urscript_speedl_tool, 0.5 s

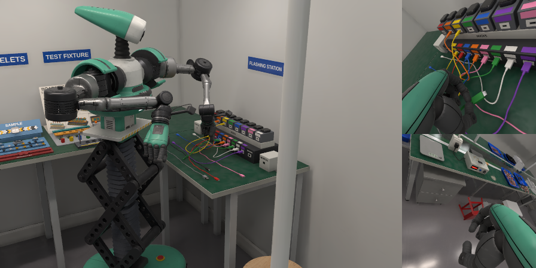R -128 512 1184, 0 100 0, -11 0 -99, 8, tips 18 30 107, 18 64 108, 6 44 74, -10 40 66, -21 39 60. L 56 659 1817, 4 100 1, -7 1 -100, 0, tips 18 -39 106, 20 -53 108, 6 -44 67, -10 -42 60, -21 -40 54. Base. Camera 763, 0 32 95, 100 0 0

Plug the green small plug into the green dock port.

speedl(in_tool([0.000, 0.000, 0.000, 0.00, 0.00, 0.00]), a=5) # right
rq_move(233) # right
set_thumb([0.000, 0.000, 0.000]) # right
set_index([0.000, 0.000, 0.000]) # right
set_middle([0.000, 0.000, 0.000]) # right
set_ring([0.000, 0.000, 0.000]) # right
set_little([0.000, 0.000, 0.000]) # right
speedl(in_tool([0.024, -0.199, -0.038, 0.02, 0.03, -0.71]), a=5) # left
rq_move(255) # left
set_thumb([0.000, -0.006, -0.004]) # left
set_index([0.001, 0.006, -0.004]) # left
set_middle([0.000, 0.000, -0.002]) # left
set_ring([0.000, 0.000, -0.003]) # left
set_little([-0.001, -0.002, -0.002]) # left
set_base([0.000, 0.000, 0.000])
